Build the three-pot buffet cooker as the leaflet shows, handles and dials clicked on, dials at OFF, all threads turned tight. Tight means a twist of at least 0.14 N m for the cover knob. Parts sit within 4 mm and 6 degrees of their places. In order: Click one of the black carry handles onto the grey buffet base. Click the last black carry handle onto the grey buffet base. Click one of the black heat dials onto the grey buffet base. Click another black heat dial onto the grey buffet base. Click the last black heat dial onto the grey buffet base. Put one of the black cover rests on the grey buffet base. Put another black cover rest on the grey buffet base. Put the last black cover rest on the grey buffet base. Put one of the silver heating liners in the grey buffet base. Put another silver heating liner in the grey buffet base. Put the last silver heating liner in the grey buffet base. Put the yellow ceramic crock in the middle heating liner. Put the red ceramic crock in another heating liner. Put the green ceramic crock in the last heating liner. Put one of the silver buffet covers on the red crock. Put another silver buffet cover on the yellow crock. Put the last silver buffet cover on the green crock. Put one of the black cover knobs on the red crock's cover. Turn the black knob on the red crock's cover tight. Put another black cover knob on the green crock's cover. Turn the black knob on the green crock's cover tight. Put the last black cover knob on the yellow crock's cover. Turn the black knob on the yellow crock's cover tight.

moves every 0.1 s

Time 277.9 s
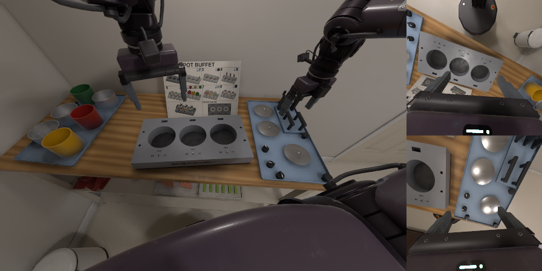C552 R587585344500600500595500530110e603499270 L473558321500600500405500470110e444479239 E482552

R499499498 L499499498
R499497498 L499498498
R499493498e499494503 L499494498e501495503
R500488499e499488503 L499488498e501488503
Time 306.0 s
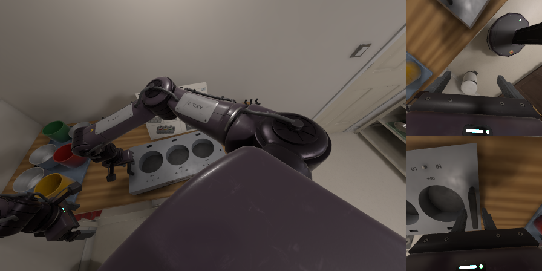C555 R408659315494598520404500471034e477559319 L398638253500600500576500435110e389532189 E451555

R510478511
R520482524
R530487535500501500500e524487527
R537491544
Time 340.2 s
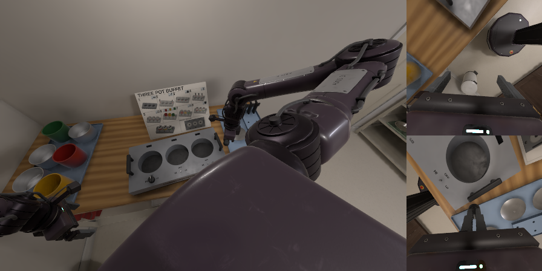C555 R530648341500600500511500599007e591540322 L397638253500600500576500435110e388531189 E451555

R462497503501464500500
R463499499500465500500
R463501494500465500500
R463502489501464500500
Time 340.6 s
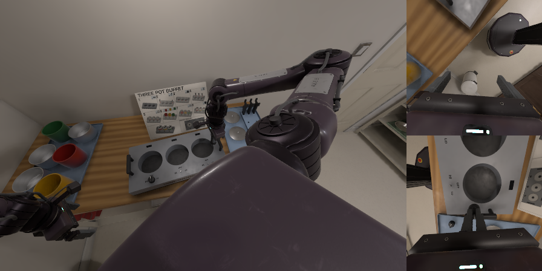C555 R513647341500600500457500590007e580550333 L397638253500600500576500435110e388531189 E451555

R464502485501464500500
R464501481500464500500
R464501476500464501500e464517516
R464501472500465501500e461514515
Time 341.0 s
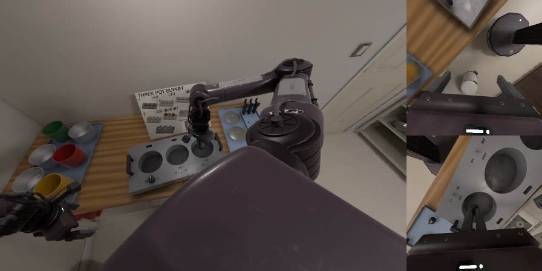C555 R496649333500600500415500552007e567559340 L397638253500600500576500435110e388531189 E451555

R464503467500465500500e455510516
R465505463500465500500e449503515
R468507463500467501500e447497511
R472511465500471500500e450500507
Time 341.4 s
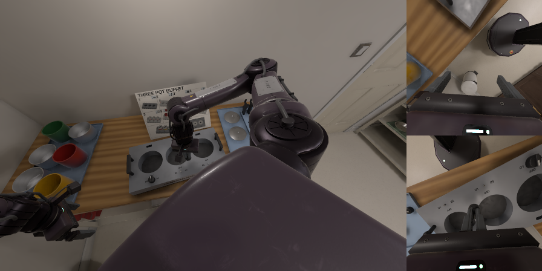C555 R481651318500600500400500501007e545560346 L398638253500600500576500435110e388531189 E451555

R478514471500477500500e459507502
R484515476500483501500e469510498
R492515485500490501500
R497512492500495501500
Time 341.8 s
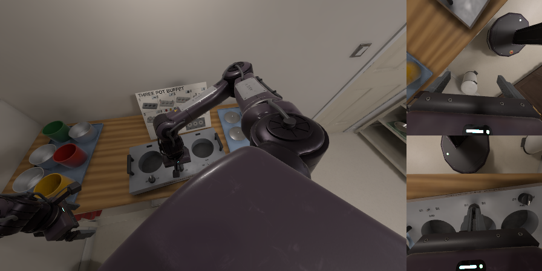C555 R473658308500600500403500474007e532564346 L398638253500600500576500435110e389531189 E451555

R500507497
R500501499500500500500
hold
hold
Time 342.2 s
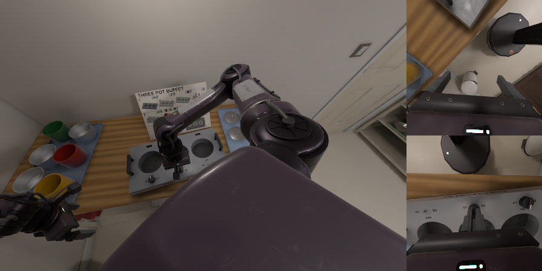C555 R473660308500600500404500472007e530565346 L398638253500600500576500435110e388531189 E451555

hold
hold
R502500500
hold
hold
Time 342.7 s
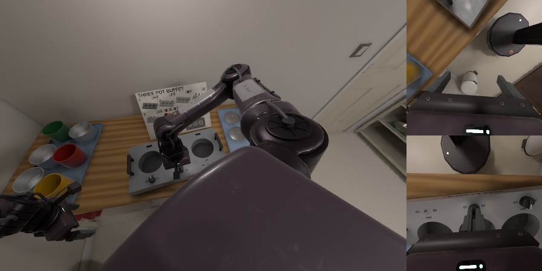C555 R473660308500600500404500472007e531565346 L398638253500600500576500435110e389531189 E451555

hold
R501503499
R501507499
R501508499
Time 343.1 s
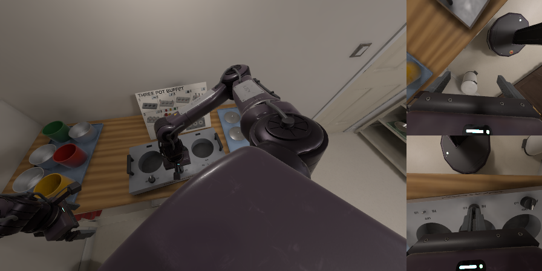C555 R473662308500600500404500472007e531566346 L398638253500600500576500435110e389531189 E451555

R501507500
R500506500
R501506499
hold
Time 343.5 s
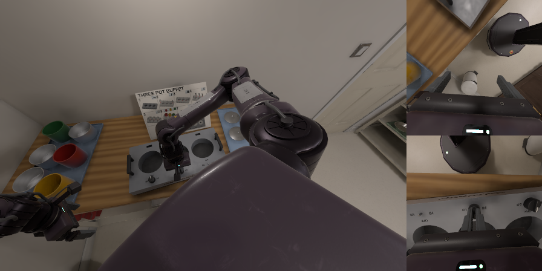C555 R473665308500600500404500472007e530568346 L398638253500600500576500435110e389531189 E451555

hold
hold
R501505499
R501509499
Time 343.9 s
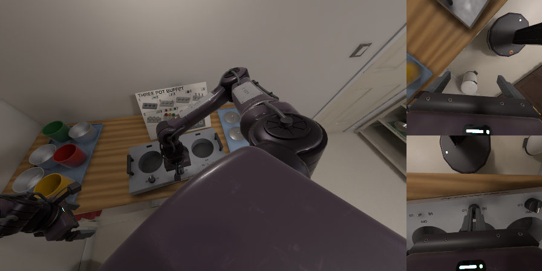C555 R473666308500600500404500472007e530568345 L398638253500600500576500435110e388531189 E451555

R501508499
R501507499
R501502499
R501498499
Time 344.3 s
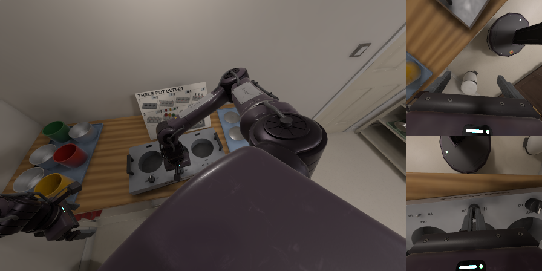C555 R473666309499600500404499472007e530568346 L397638253500600500576500435110e388532190 E451555

R501497499
hold
hold
hold
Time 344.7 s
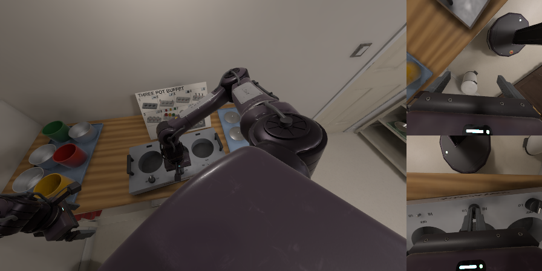C555 R473666308499600500404499472007e531568345 L398638253500600500576500435110e389531189 E451555

R501498499
R501499499500500500515
hold
hold
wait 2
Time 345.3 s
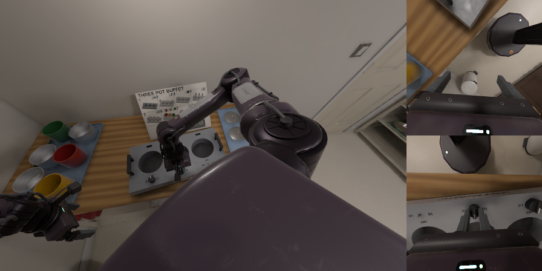C555 R473666308499600500404499472022e530568345 L398638253500600500576500435110e389531189 E451555

hold
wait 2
R501491499
R502481501500499500500
R508477508500496500500
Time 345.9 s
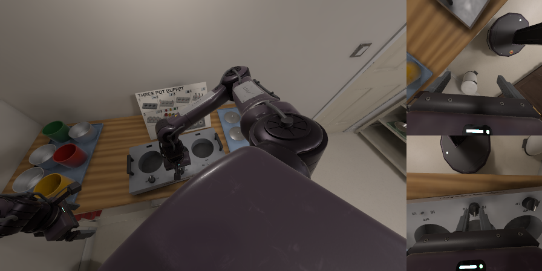C555 R473662308500600500404499472022e531566346 L398638253500600500576500435110e389531189 E451555

R515477516500493500500
R527480527500488500500
R537485536500483500500
R544491538500480500500
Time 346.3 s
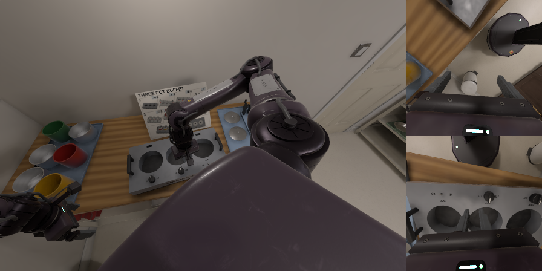C555 R484653320499600500411499455022e549559346 L398638253500600500576500435110e389531189 E451555

R548494535500479500500
R552496529500477500500
R555497523501476500500
R558498515501475500500
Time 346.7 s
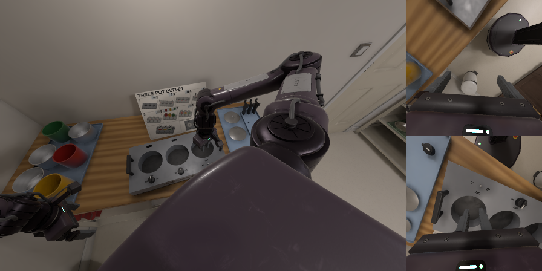C555 R507651334499600500431499427022e575552336 L398638253500600500576500435110e388531189 E451555

R559499508500475499500
R559504500500476499500e543487461
R558511493501477500500e537488459
R555518487501478500500e528486463
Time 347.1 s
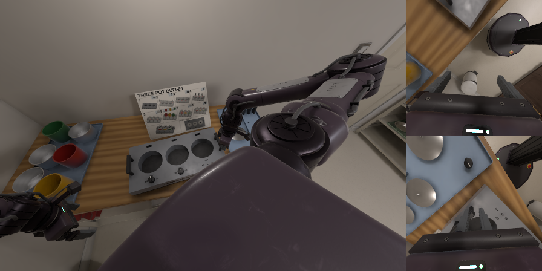C555 R533654335500600500462500407022e594546318 L397638253500600500576500435110e388531189 E451555

R552523482500480500500e519484470
R545525482500483500500e511487480
R537527483500486500500e505492490
R528526485500490500500
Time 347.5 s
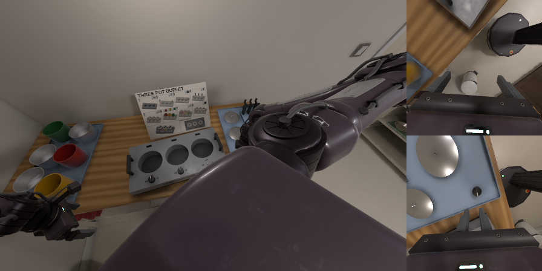C555 R553665328500600500488500401022e600540309 L397638254500600500576500435110e388532190 E451555

R520524489501493500500
R511519493501496500500
R505513495500498500500e491502515
R502506497e492501512
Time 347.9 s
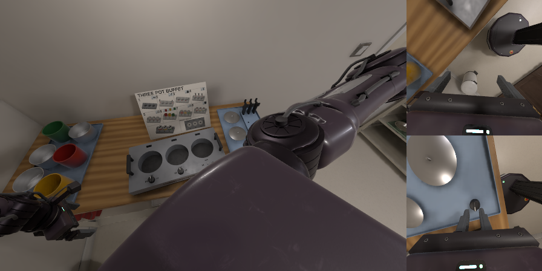C555 R559674325500600500495500400022e597540313 L397638254500600500576500435110e388531189 E451555

R500501498
hold
hold
hold
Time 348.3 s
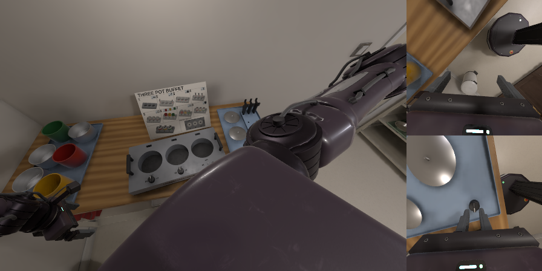C555 R559674324500600500495500400022e597540314 L397637253500600500576500435110e388531189 E451555

hold
R499500499
hold
hold
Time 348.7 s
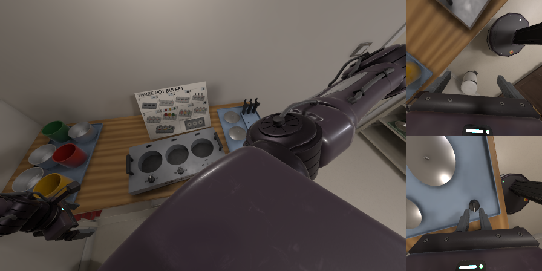C555 R559675324500600500495500400022e597540314 L397637253500600500576500435110e388531189 E451555

hold
R500506498e494502510
R501514498e488506518
R501515499e488508517
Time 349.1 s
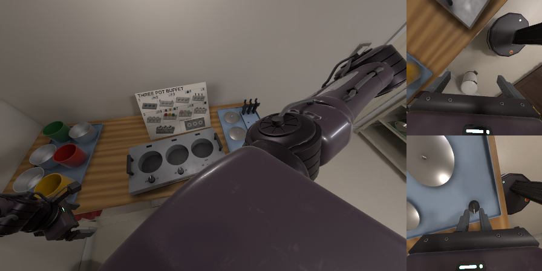C555 R559678324500600500495500400022e594542319 L397638254500600500576500435110e388532190 E451555

R500511499e491507512
R500507499e492504510
R500506499
hold
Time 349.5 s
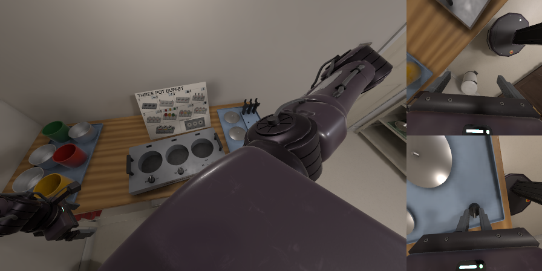C555 R559683324500600500495500400022e591544322 L397638253500600500576500435110e388531189 E451555

R500500498
R501499498500500500478
hold
R500499499
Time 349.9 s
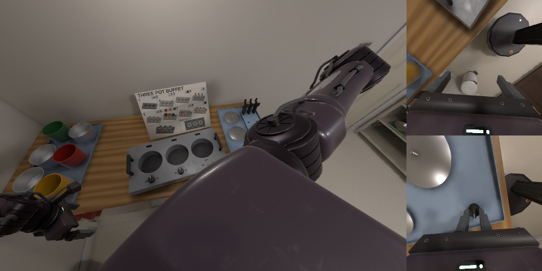C555 R559683324500600500495500400022e591544323 L397638253500600500576500435110e388531189 E451555

hold
hold
hold
R500498499
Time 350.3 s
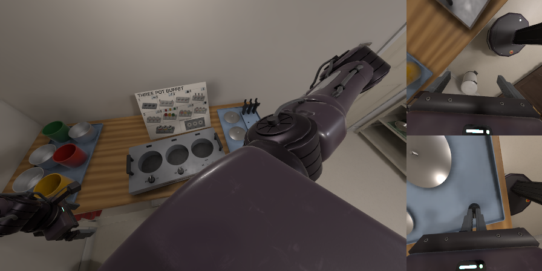C555 R559683324500600500495500400007e591544323 L397638253500600500576500435110e388531189 E451555

R500492499
R500484499
R500478498
R501476498
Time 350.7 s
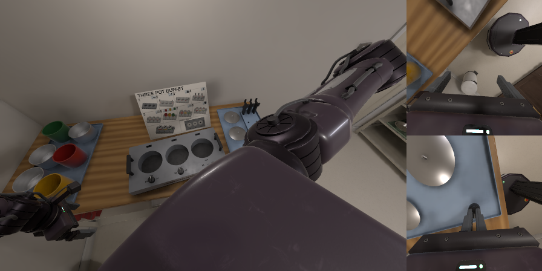C555 R559675324500600500495500400007e594540318 L397638253500600500576500435110e388531189 E451555

R501480498
R500486498
R500493499
R500498499
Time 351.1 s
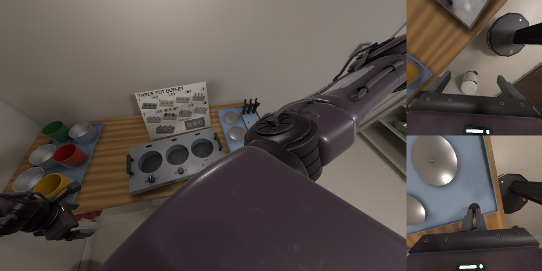C555 R559670324500600500495500400007e596535314 L397638254500600500576500435110e388531189 E451555

hold
hold
R492494498501506500500
R481489497501513500500
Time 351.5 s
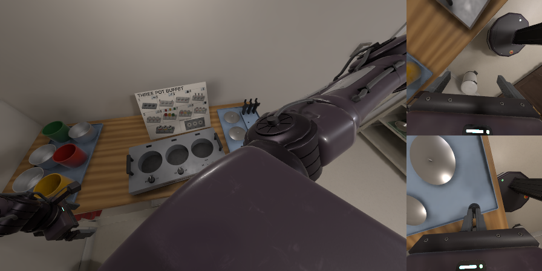C555 R556669324500600501489501401007e596535313 L397638253500600500576500435110e388531189 E451555

R469483495500520500500
R459479494500527500500
R453481494500532499500
R449487494500536500500
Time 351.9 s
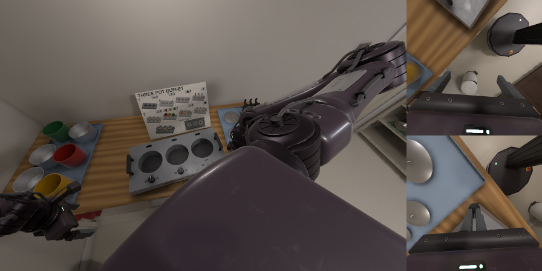C555 R537661322500600500448500415007e594540318 L397638254500600500576500435110e388531190 E451555

R448494494500536500500
R450499493500535500500
R456498494500532500500
R463494495500527500500
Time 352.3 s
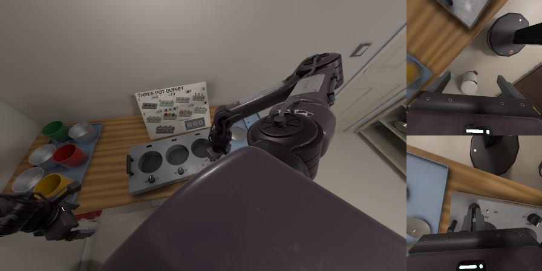C555 R517659320500600500413500451007e581551332 L397638253500600500576500435110e388531189 E451555

R471492495500521500500
R478494495500516500500
R487501497500510500500
R495507498500504500500
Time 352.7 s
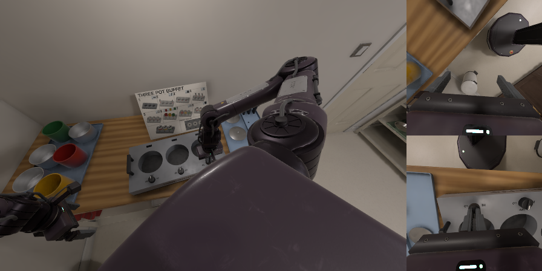C555 R508659319500600500405500470007e572556338 L398638253500600500576500435110e388531189 E451555

R499506499500502500500e492501504
hold
R500499499
hold
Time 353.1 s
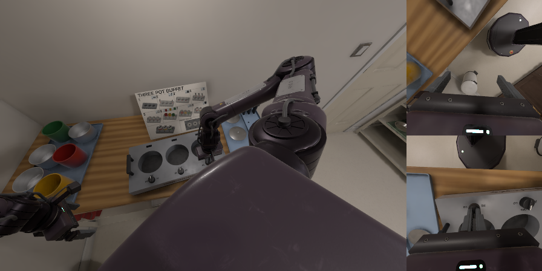C555 R508660319501600500404500471007e570556339 L397638253500600500576500435110e388531189 E451555

hold
hold
R500504500
R500508500
R501508500
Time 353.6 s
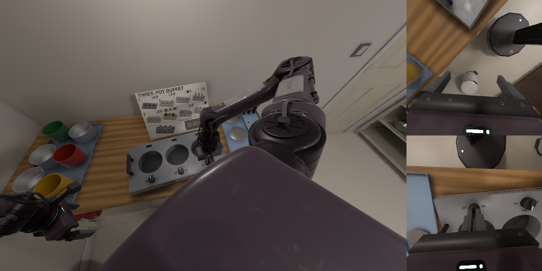C555 R508662319501600500404500471007e570557339 L397638253500600500576500435110e388531189 E451555

R501507499
R500506498
R500505498
hold
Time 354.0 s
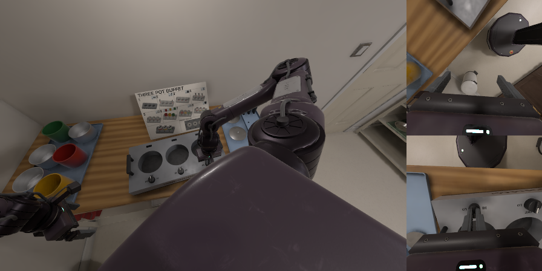C555 R508665319501600500404501471007e569558339 L397638253500600500576500435110e388531189 E451555

hold
hold
R500505499
R501509499
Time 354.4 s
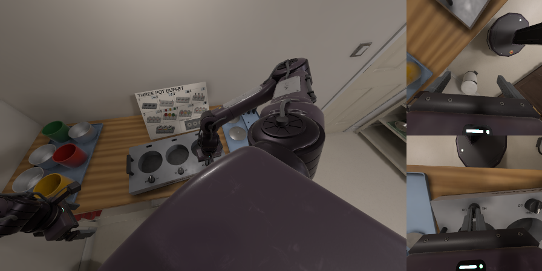C555 R508666319501600500404501471007e568558340 L397638253500600500576500435110e388531189 E451555

R501508498
R500507498500500500500
R500503498
R500499498
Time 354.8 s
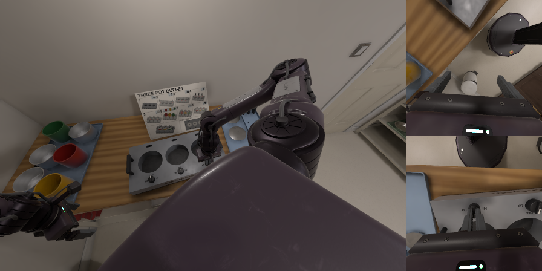C555 R508666319501600500404501471007e568558340 L397638254500600500576500435110e388532190 E451555

R500498498
hold
hold
hold
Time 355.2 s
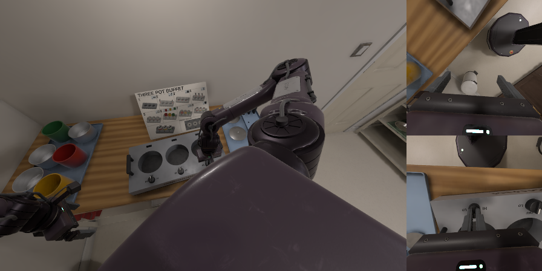C555 R508665319501600500404501471007e569558339 L397638253500600500576500435110e388531189 E451555

R500499498
R500499498500500500515
hold
hold
hold
